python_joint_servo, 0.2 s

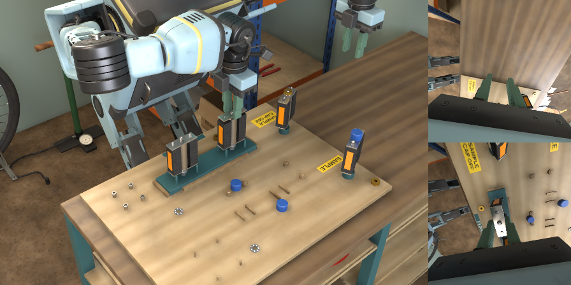R joints 140 22 -96 118 109 -83 2, 378 -43 989, -1 1 -100, 100 2 -1, 23. L joints 154 60 -106 114 112 -97 -36, 436 299 1058, 0 0 -100, 100 1 0, 32. Torso joints 382. Base. Camera 1187 -723 1762, -61 47 -64, 61 79 0
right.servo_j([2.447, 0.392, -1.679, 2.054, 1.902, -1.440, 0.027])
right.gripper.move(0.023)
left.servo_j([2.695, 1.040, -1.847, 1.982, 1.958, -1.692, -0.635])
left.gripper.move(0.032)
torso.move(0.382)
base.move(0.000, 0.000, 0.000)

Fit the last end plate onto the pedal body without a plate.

right.servo_j([2.442, 0.392, -1.683, 2.057, 1.894, -1.437, 0.030])
right.gripper.move(0.000)
